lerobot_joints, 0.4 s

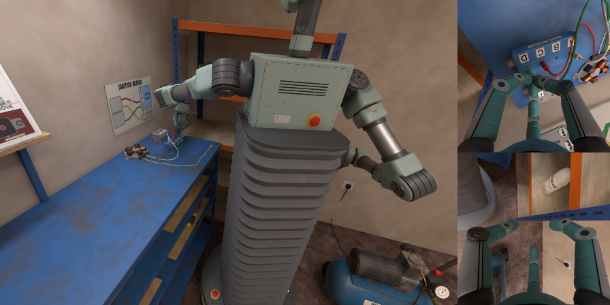R joints -51 22 20 131 -148 58 -158, 200 -316 838, 55 25 -80, 64 -74 21, 59, tips 0 -38 146, 32 19 147, -32 19 147. L joints 57 44 -57 71 104 -132 63, 516 438 940, -17 24 -95, -98 6 19, 3, tips 0 9 147, 9 -6 146, -8 -5 147. Torso joints 492. Base. Camera -654 284 1427, 87 -12 -48, -9 -99 9
{"right_j1.pos": -51.5, "right_j2.pos": 22.1, "right_j3.pos": 19.7, "right_j4.pos": 130.8, "right_j5.pos": -147.7, "right_j6.pos": 58.2, "right_j7.pos": -157.6, "right_grip.pos": 42, "right_thumb_x.pos": 0.0, "right_thumb_y.pos": -37.6, "right_thumb_z.pos": 146.3, "right_index_x.pos": 32.4, "right_index_y.pos": 18.8, "right_index_z.pos": 146.6, "right_middle_x.pos": -32.3, "right_middle_y.pos": 19.0, "right_middle_z.pos": 146.8, "left_j1.pos": 57.0, "left_j2.pos": 44.0, "left_j3.pos": -57.1, "left_j4.pos": 71.5, "left_j5.pos": 103.7, "left_j6.pos": -132.0, "left_j7.pos": 62.7, "left_grip.pos": 2, "left_thumb_x.pos": 0.0, "left_thumb_y.pos": 8.7, "left_thumb_z.pos": 146.9, "left_index_x.pos": 9.4, "left_index_y.pos": -5.9, "left_index_z.pos": 145.8, "left_middle_x.pos": -7.6, "left_middle_y.pos": -4.7, "left_middle_z.pos": 147.1, "t1.pos": 491.8, "forward.pos": 0.0, "left.pos": 0.0, "turn_left.pos": 0.0}

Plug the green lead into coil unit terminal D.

{"right_j1.pos": -51.5, "right_j2.pos": 22.1, "right_j3.pos": 19.7, "right_j4.pos": 130.8, "right_j5.pos": -147.6, "right_j6.pos": 58.2, "right_j7.pos": -157.6, "right_grip.pos": 42, "right_thumb_x.pos": 0.0, "right_thumb_y.pos": -38.4, "right_thumb_z.pos": 147.1, "right_index_x.pos": 32.4, "right_index_y.pos": 19.4, "right_index_z.pos": 146.7, "right_middle_x.pos": -33.4, "right_middle_y.pos": 19.4, "right_middle_z.pos": 146.7, "left_j1.pos": 57.3, "left_j2.pos": 43.7, "left_j3.pos": -57.4, "left_j4.pos": 71.0, "left_j5.pos": 103.8, "left_j6.pos": -132.4, "left_j7.pos": 62.8, "left_grip.pos": 0, "left_thumb_x.pos": 0.0, "left_thumb_y.pos": 6.3, "left_thumb_z.pos": 145.6, "left_index_x.pos": 10.4, "left_index_y.pos": -5.9, "left_index_z.pos": 145.8, "left_middle_x.pos": -5.6, "left_middle_y.pos": -3.6, "left_middle_z.pos": 146.1, "t1.pos": 491.8, "forward.pos": -0.1, "left.pos": 0.0, "turn_left.pos": 0.0}
